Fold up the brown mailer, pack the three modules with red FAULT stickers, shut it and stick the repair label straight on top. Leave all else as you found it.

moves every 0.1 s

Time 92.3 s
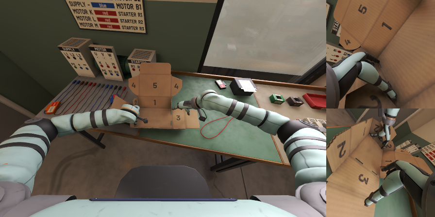C553 R528632341495598518406489532060t512490603i513589604m505536563e607581284 L459642340486599503498502400064t512515600i513412604m505463563e397583287 E500550

R532496479502498499500 Lt500499500
R530497476505497498500
R527499471507498497500
R525500464507498497500
R521500461507498498500 Li505514504
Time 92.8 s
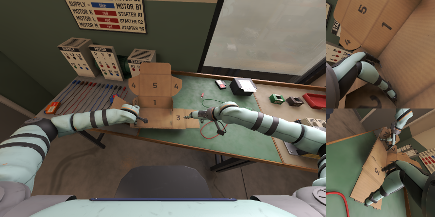C553 R544632325498596529404490527060t512490603i513589604m505536563e622576267 L459642341486599503498502400064t512514600i513412604m505463563e397583287 E500550

R517501461507499498500
R510506464506500498500
R503512468505500498500
R495515475
R488515483501500499500
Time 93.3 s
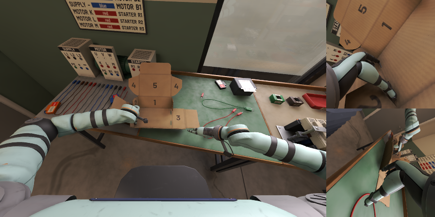C553 R547636309501593538404490526060t512490603i513589604m505536563e628578250 L459642341486599502498502400064t512514600i513412604m505463563e397583288 E500550

R482512494501500500500
R478507503
R482500512499499500500
R491493519498499500500
R496489524496498501500
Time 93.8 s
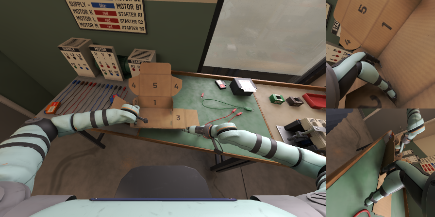C553 R538638314500593537404490525060t512490603i514588604m505536563e622587255 L459642341486599503498502400064t512514600i513412604m505463563e397583288 E500550

R495488526494497502500
R492490525492497502500i499501499
R488492523489496503500
R486495520488496503500i498503499
R485497518488497503500i499505498 Li504514503
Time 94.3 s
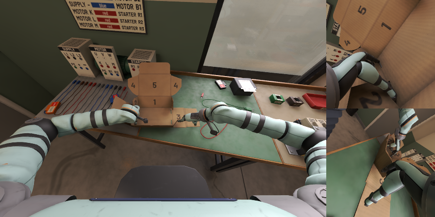C553 R532635325494598519402490520059t512490603i513585605m505536563e617579273 L459642341486599503498502400064t513514600i513412604m505463563e397583288 E500550

R483499516487497503500i499506498
R482501514486497503500i499506498
R480503511486496502500i499506498
R477502508487496502500
R476500502488496502500
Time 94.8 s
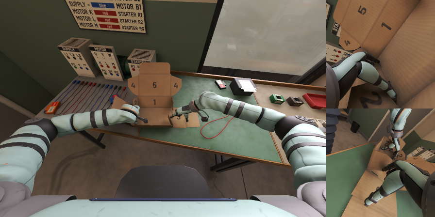C553 R522636331489599493402490515061t512490603i512590603m505536563e605580286 L459642340486599503498502400064t512514600i513412604m505463563e397583287 E500550

R476499496487496502500i500503499
R479499492487497502500
R483498491489497501500i501501500
R488498490491497501500
R491499490493498501500i501499501
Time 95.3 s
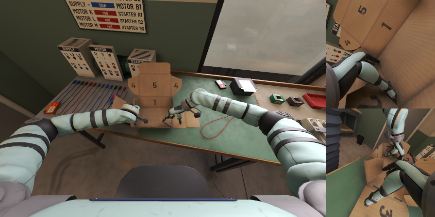C553 R512636326487595471401490511062t512489603i512591603m505536563e596582293 L459642340486599503498502400064t512514600i513412604m505463563e397583287 E500550

R495499492495498500500i501499501
R498499496498499500500i501499501
Ri501499501
Ri501499501
hold
Ri501499501
hold
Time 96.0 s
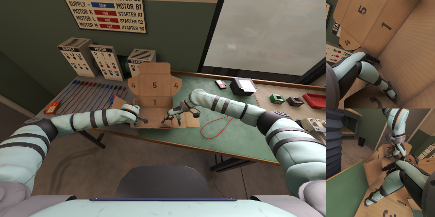C553 R511636324487594468401490510061t512489603i513590604m505536563e595582293 L459642340486599503498502400064t512514600i513412604m505463563e397583287 E500550

R501501500
hold
hold
hold
hold
R512496503508501499500t501502501i500499501
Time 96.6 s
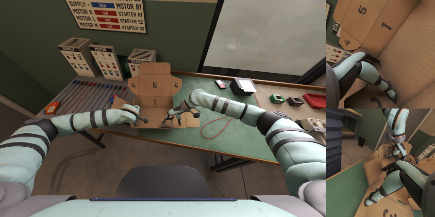C553 R512636325487594470401490510061t512489603i513590604m505536563e595582293 L459642340486599503498502400064t512514600i513412604m505463563e397583287 E500550

R525493506516503498500t500504501i499495501m500500499
R532493507519503498500t500509502i500487504m500500498
R534495508517503498500m501500497 Li503514503
R533499507512501498500t500510502i502478508
R530502506507499499500t501503501i504484506m500500497 Lt501499501i502514503
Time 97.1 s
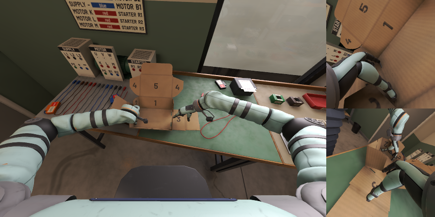C553 R528634330488599498401488513048t512499606i511583605m506536560e609578284 L459642340486599503498503400063t512514600i514413604m505463563e397583287 E500550

R527502506503498500500t501504501i503488503m500500497 Lt501497503
R525502507502498501500t500503501i501494501 Lt501497503i502514503
R524503508502498502500t500505501i501495501m500500497 Lt501497502
R525504507501497503500t500496498i500507497m500500505 Lt501496502
R524503506501497503500t500498495i500503490 Lt501495502i501514503
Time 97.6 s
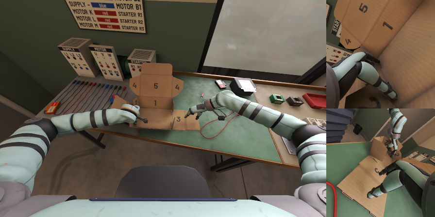C553 R542636334484599501402484508040t513503606i513574607m505536559e613579278 L459642340486599502498502400063t512514602i514413604m505463563e397583288 E500550

R521504506500498502500t500501489i500501488 Lt501494502
R518504506500498502500t500506487i500494486
R516503505500498502500t500508488i500493491 Lt502493502
R513502504500498502500i500497495 Lt502493502
R509502502t500504496i500497498 Lt502493502
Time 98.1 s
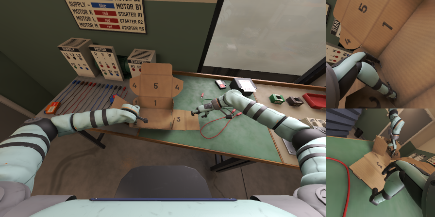C553 R552638337479598500402479504029t513510592i513568592m505536563e614581276 L459642340486599502498501400062t512513602i513412604m505463563e397583288 E500550

R505500501t500503498 Lt502493502
R501499500501500500500t499501500i500497500 Lt503493502
R499499500t500503499i501495499m500500499 Lt503492502
Rt500501500i500499500m500501500 Lt503492503
Ri500501500m500501500
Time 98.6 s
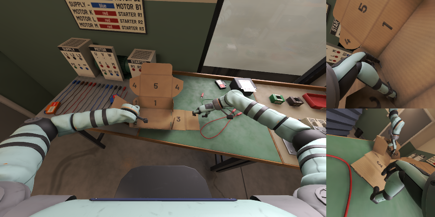C553 R553638337479598501402479504025t513513590i514564591m505537562e614581275 L459642340486599501497501400061t512512603i513412604m505463563e397583288 E500550

Rm500500501 Lt503492503i501514503
hold
R498499501m500499500 Lt503492503
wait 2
Lt503492503
hold
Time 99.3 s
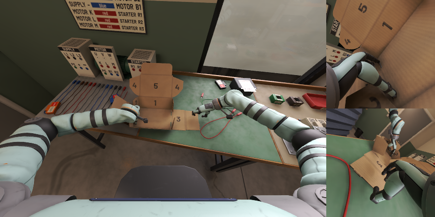C553 R552638337479598501402479504025t513513591i513566591m505536563e614581276 L460642340486599501497501400060t512511603i513412604m505463563e397583288 E500550

hold
hold
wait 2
Lt504491502
R498500498
R496505494500501499500
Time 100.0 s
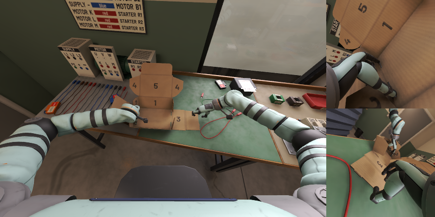C553 R552639336479598501402479504025t513513591i513566591m505536563e614582275 L459642340486599501497501400061t513511603i513412604m505463563e397583288 E500550

R494510491499503498500
R494511492
R495510495500501499500 Lt504490503
R494507498e498502501
R493503500e498500503
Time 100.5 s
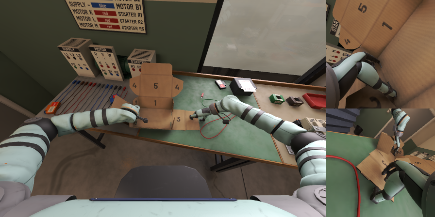C553 R549644334481598501402481507025t513513590i513566591m505536563e614584274 L459642340486599501497501400061t513511603i513412604m505463563e397583288 E500550

R492501500
R492500500500500501500
R494496500500500503500
R495492500500500505500
R496487500501500508500
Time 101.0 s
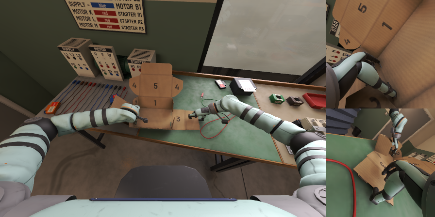C553 R547642334476597502403476507028t514511591i513566591m505536563e613584274 L459642340486599501497501400060t512511603i512412604m505463563e397583288 E500550

R495483500501500510500
R493481500500500510500t499503499
R492481500500500509500t499504498 Lt505490503
R490483500501499508500t499505498
R490486500501499506500t500505498
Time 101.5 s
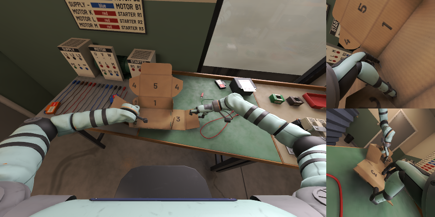C553 R545633334462592503408461506027t513511591i513566591m505536563e614585272 L459642340486599501497501400060t512510603i512412604m505463563e396583288 E500550

R491492500500500504500
hold
hold
hold
Rt501502499
Rt501502500 Lt506491502
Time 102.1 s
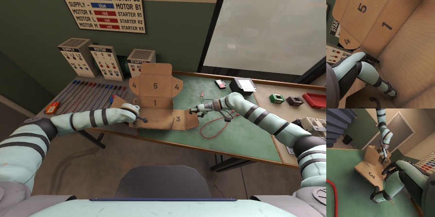C553 R544631334460592503409460507025t514514590i513566591m505536563e614585271 L459642341486599501497501400060t512510603i512412604m505463563e396583288 E500550

R497502500500500499500 Li503514503
R502504499499500497500
R506506499499500495500
R508508499500500494500t500501500
R508511499500500492500
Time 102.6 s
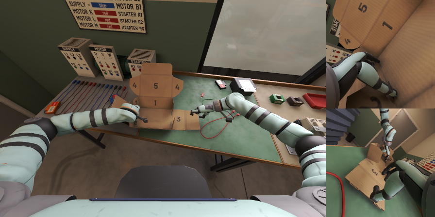C553 R548634334466594503406466507023t514515590i513566591m505536563e616584271 L459642340486599501497501400060t514511603i514412604m505463563e397583288 E500550

R508515500499500489500t499499500 Li501514503
R505517500499500489500t499498501
R501517500499500492500 Lt504490502
R498513500 Lt504491502
R495507500 Li501514503
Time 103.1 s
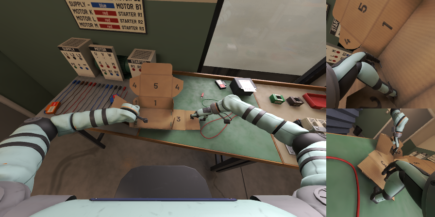C553 R550643334480598501402480507025t513513591i513566591m505536563e614584273 L459642340486599501497501400060t514511603i514412604m505463563e397583288 E500550

R491503500e496500505 Lt503491502
R487501501
R485500501
R486497500500500502500 Lt503492502
R486493500500499506500 Li502514503
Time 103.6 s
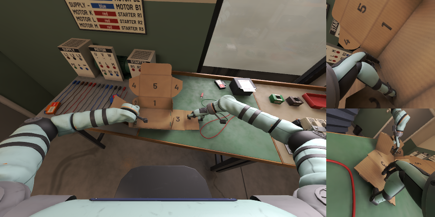C553 R545644334480598502402480507028t513510591i513566591m505536563e612584276 L459642341486599500498500400059t511509603i511413604m505463563e396583288 E500550

R488486501501500510500t500504499 Lt505493502
R488480500501500512500t499505498 Lt506494502
R488476500501500513500 Lt507494502i507512504
R487474501501500512500t498506498 Li507512503
R488472501500500509500t500503499 Li507510503
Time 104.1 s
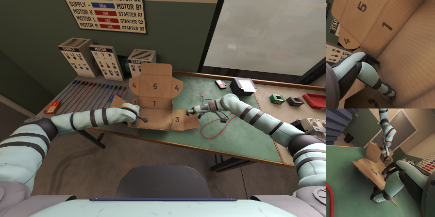C553 R541633334461592503408461507025t513513590i513566591m505536563e613586273 L459642341486599500498500400057t511509603i511416605m505463563e397583288 E500550

R488474501500500506500t500502499 Lt508495501
R490479500
R491483500t501500500 Li507510502
R488483501 Lt508495501
R484481501500500499500
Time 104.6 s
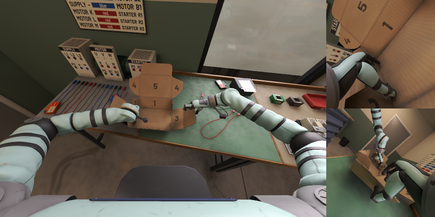C553 R534622335456590503410456507024t514515590i513566591m505536563e614583275 L459642341486599501498500400057t512510603i512416605m505463563e397583288 E500550

R478480501500500497500t500499500 Lt508496500
R473481502500500495500e493483521 Li506510502
R471483503500500492500 Lt506497500
R470486503499500490500 Li506510502
R467489502499500490500t500499501 Lt503498500
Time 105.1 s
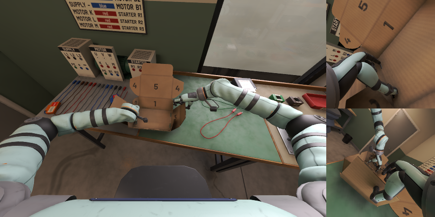C553 R520613336468595502406468507025t514514590i513566591m505536563e609574287 L459642341486599501498500400056t517509603i513417605m505463563e397583288 E500550

R467492502499500490500
R469494502500500491500 Lt502498500i505509502
R476496502500500493500 Lt501498500
R489498501t500501500 Lt500497500
R498499500t499501500 Lt501497500i504509502
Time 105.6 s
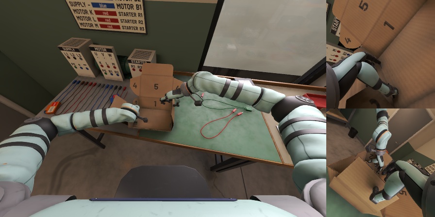C553 R507611337481598502402481507026t514512591i513566591m505536563e599568297 L459642341486599501498501400056t517509602i514417605m505463563e398583288 E500550

Lt500497500
hold
Rt499501499
Lt500497501i504509502
Lt499497501
Rt500501500
hold
Rt501500500 Lt499497500i504509502
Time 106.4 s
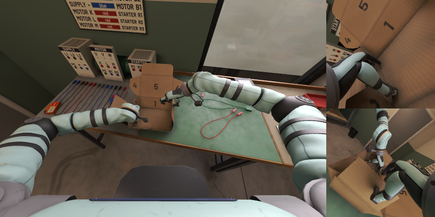C553 R507611337481598502402481507025t513513590i513566591m505536563e599568297 L459642341486599501499500400056t517509602i513417605m505463563e397583288 E500550

Rt502500500
Lt498497500
Rt502500500
hold
Li504509502
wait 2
Lt498497501
hold
Rt499500500
Lt497497500
hold
Lt497497500
R500500501
Li504508502
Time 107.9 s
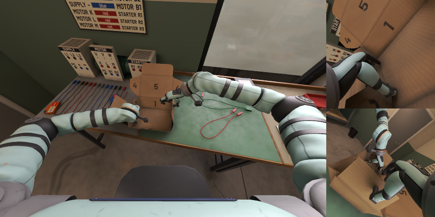C553 R507611337481598502402481507026t515513590i513566591m505536563e599568297 L459642341486599501499500400056t516509602i513417606m505463563e397583288 E500550

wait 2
Rt499501499 Lt497497500
hold
Li504507501
hold
Lt496497501
Rt501500500 Lt496496501
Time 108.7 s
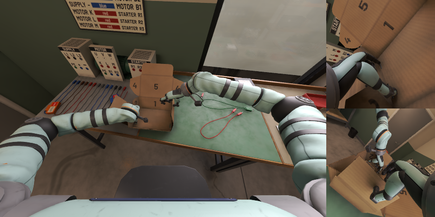C553 R507611337481598502402481507025t514514590i513566591m505536563e599568297 L459642340486599501499500400056t516509602i513417605m505463563e397583288 E500550

Rt501499500
Rt502499500 Li504508502
Li505509502
hold
Rt502500500 Lt496497500
hold
R501498498500500499500
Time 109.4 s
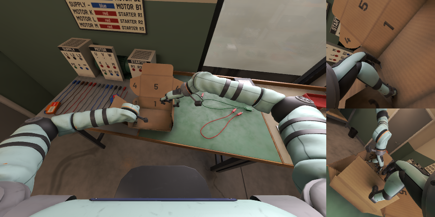C553 R507611337481598502402481507026t517513590i513566591m505536563e599568297 L459642340486599500499500400056t515509602i513417605m505463563e397583288 E500550

R504494494499502497500 Lt496497500
R506490491499504496500t497500501i500499500
R508487492500503497500t496503500i500496499m500500499
R510486494500501498500t497505500i501494499m500500497
R511484497t498507499i501493498
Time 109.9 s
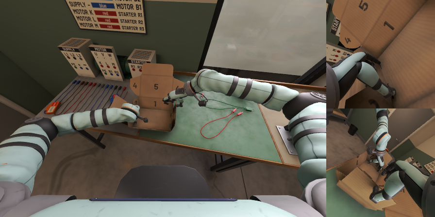C553 R512606333486599502402486511023t514514590i514563591m505536562e603562296 L459642341486599501499501400054t513507602i513417605m505463563e397583288 E500550

R509485502501500499500t499504499i500497499m500500497
R505492509505499499500t500505499i501495499m500500497
R500500517511497497500i500498500 Lt500498501
R496506527518495495500t501499501i500501502m500500504
R494509531520494494500t500499501i500500502m500500504
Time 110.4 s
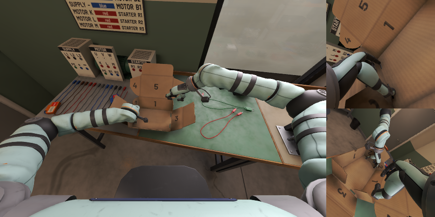C553 R514604341490598518401489505014t514521590i514557590m505536558e603561296 L459642341486599501499500400054t512507602i513417605m505463563e397583288 E500550

R495510527516496496500i500501502m500500504 Lt501499500
R497511521511498497500t500501500i500499500
R500515514506499499500 Lt501499500
R502518509 L500509497
R502519506t500503499i500497499m500500499 Lt502499500
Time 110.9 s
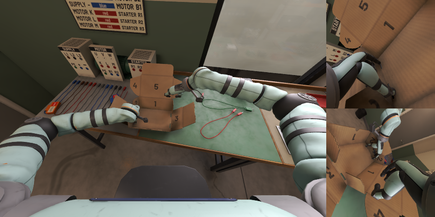C553 R513610351493594534400493499014t514520590i514558591m505536562e599566298 L459642341486599501498501400054t513507602i513417605m505463563e397583288 E500550

R502518504t500500501i500500501m500501500
R502515503t500503500i500498500 Lt503499500
R501511502t500500501i500501501m500500501
Lt503499501
Lt504499501
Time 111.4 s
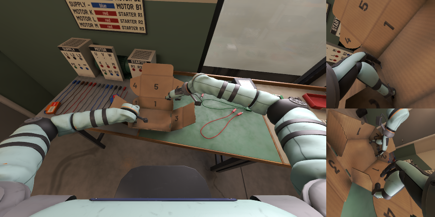C553 R514619353493594534400493499012t514522591i514557592m505537562e597571297 L459642341486599501498501400054t513508602i514417605m505463563e397583288 E500550

R500499500
hold
hold
Li503509502
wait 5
R500508500t500501500i500499500
R500516500
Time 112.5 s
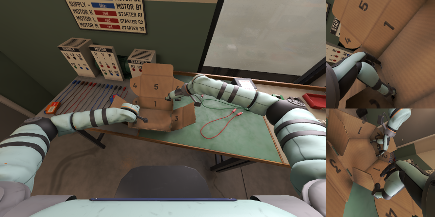C553 R514621353493594534400493499012t514522591i514557592m505536563e597571297 L459642341486599501498500400054t513507603i514418606m505463563e397583288 E500550

R500517500500499499500t500503499i500497499m500500499
R500516500t500502500i500498500m500501500
R500513500500500500500t500502499i500497499m500500499 Li502508502
R500510500t501506498i501494498m500500498
R500505500t501503500i501496500m500500501
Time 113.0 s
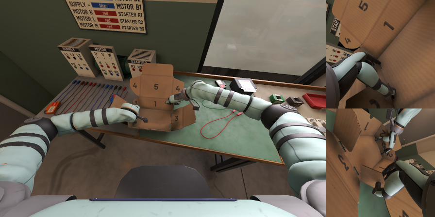C553 R514629353493594534400494498005t514526590i515552590m505537561e596576296 L459642340486599501498500400054t513507603i513418606m505463563e397583288 E500550

R500502500t500503501i500496501m500500501
Rt500501501i500497501 Li503507501
Rt500502500
Rt500498500i500499500 Li503506501
Rt501502498i501496498m500500499
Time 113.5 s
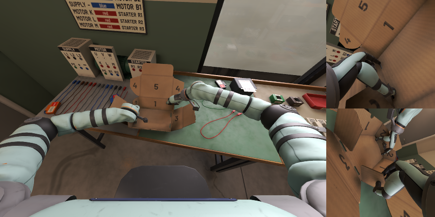C553 R514629353493594534400494498003t515527591i515549592m505537562e595577296 L459642340486599501498500400054t513507603i513418605m505463563e397583288 E500550

Rt501507496i502492495m500500497
Rt502514493i503487492
Rt501512494i502490494m500500497
Rt501510496i501495499 L500508497
Rt502514493i502492496m500500497 L501504496499503500500i503507501
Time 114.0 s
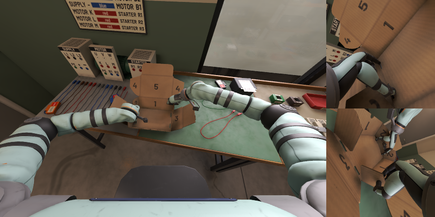C553 R514629353493594534400494498000t515529590i517542588m505537560e595576296 L459642340486599501498500400054t513507603i513417605m505463563e397583288 E500550

L503499495499506500500
Rt502516491i502490494m500500497 L506497495499506500500i503508502
L508497495499505500500t499501501
Rm500500498 L511502496t497503501
Rm500500498e499498502 L513507497500502499500t496503500
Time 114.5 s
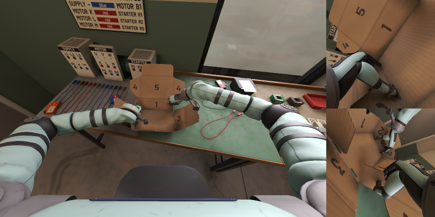C553 R515629353494594534400494498000t515530590i516542590m505538556e596576295 L462641339486599501490500400052t515509604i511425607m505463563e398582288 E500550

L511508497t497502500i504499500
R499500499m500500498 L509509498i507498500
R499501496 Lt499501500i507498500
R498501493i503488491m500500498 Lt500501500i508497501
R498502492 Li508497501
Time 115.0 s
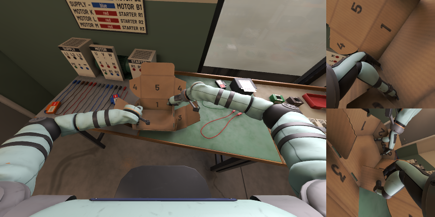C553 R514629351494594535400494498000t515529590i516543591m506538553e597575296 L464642340486599503491502400054t512510603i510423606m505463563e400584289 E500550

R498502492 L505508498i509497500
R498502491499500501500 Li510496500
R498503492499501501500t502515492i503487490 Li511495499
R498503492 Lt501502500
R498503492 Li512495500
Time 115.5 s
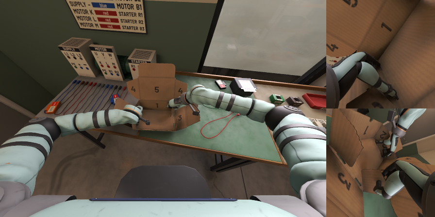C553 R514630347494594535400494500000t515530590i516543592m506538553e599576295 L464642339486599503491502400054t512510603i510422605m505463563e399584289 E500550

R498504492 Li513495500
R498504492
R498505492t501515493i504487488 Lt502502499i514496500
R498505493 L505506499i514497501
R499504496 L506502499i514498501
